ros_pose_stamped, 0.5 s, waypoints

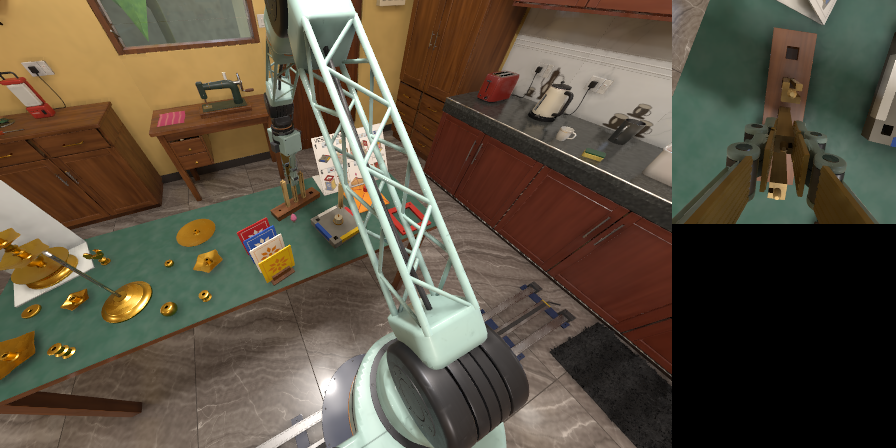R 924 3 929, 0 0 -100, -95 -32 0, 17. Camera 51 177 1585, 60 -28 -75, -42 -91 0
pose: {position: {x: 0.9239, y: 0.0025, z: 0.9285}, orientation: {x: 0.812, y: -0.583, z: 0.001, w: 0.001}}
gripper: {position: 0.0171}

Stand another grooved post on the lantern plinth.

pose: {position: {x: 0.9197, y: -0.0065, z: 0.9985}, orientation: {x: 0.809, y: -0.588, z: 0.001, w: 0.002}}
gripper: {position: 0.0001}
